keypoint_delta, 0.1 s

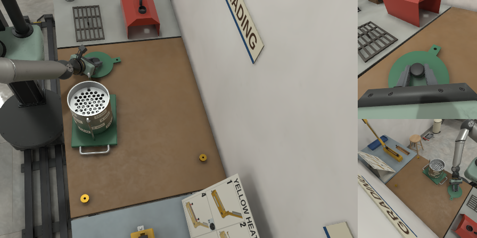R -238 1118 854, 42 59 69, 86 0 -52, 31. Base. Camera 1149, 12 88 46, 99 -13 0

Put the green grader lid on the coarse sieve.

R500500500508500495491500505
